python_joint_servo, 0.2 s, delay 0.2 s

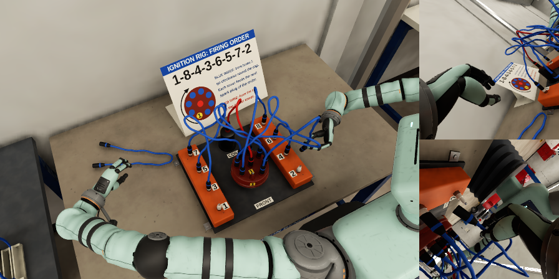R joints 78 61 -95 96 -24 81 -56, 388 -67 167, 8 100 -6, -99 7 -13, 0, tips 12 32 105, 22 43 106, 4 43 106. L joints 81 85 -120 49 -104 -101 -88, 524 513 240, 49 -57 -66, -40 52 -75, 22, tips 13 -22 105, 20 -57 105, 5 -57 105. Torso joints 259. Base. Camera 4 460 1052, 52 -22 -83, -43 -90 -3
right.servo_j([1.358, 1.057, -1.656, 1.679, -0.419, 1.417, -0.984])
right.gripper.move(0.000)
right.move_thumb(0.012, 0.032, 0.105)
right.move_index(0.022, 0.043, 0.106)
right.move_middle(0.004, 0.043, 0.106)
left.servo_j([1.407, 1.487, -2.097, 0.848, -1.822, -1.759, -1.532])
left.gripper.move(0.022)
left.move_thumb(0.013, -0.022, 0.105)
left.move_index(0.020, -0.057, 0.105)
left.move_middle(0.005, -0.057, 0.105)
torso.move(0.259)
base.move(0.000, 0.000, 0.000)

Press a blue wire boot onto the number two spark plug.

right.servo_j([1.360, 1.023, -1.635, 1.747, -0.389, 1.412, -0.947])
right.move_thumb(0.015, 0.054, 0.095)
right.move_index(0.017, 0.032, 0.101)
right.move_middle(0.004, 0.032, 0.100)
left.servo_j([1.409, 1.488, -2.098, 0.850, -1.824, -1.756, -1.534])
left.move_index(0.020, -0.057, 0.106)
